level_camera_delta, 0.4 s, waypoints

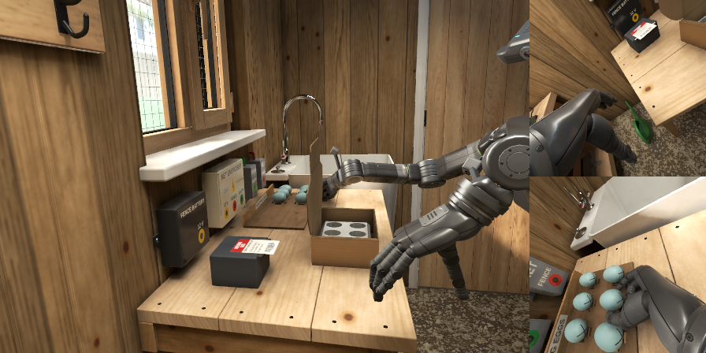R 152 377 1387, -89 43 15, 32 34 88, 28, tips 15 17 124, 15 76 125, 6 43 74, -10 40 66, -21 39 60. L 217 291 495, 0 100 0, 97 0 -24, 96, tips 15 12 123, 21 -106 124, 4 -106 125, -13 -107 122, -28 -104 102. Base. Camera 1209, -1 21 98, 100 5 0

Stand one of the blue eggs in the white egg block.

R500500500500500500481t500505500i500494500m500500499r500500499l500500500 L500500500500500500500 B500500500
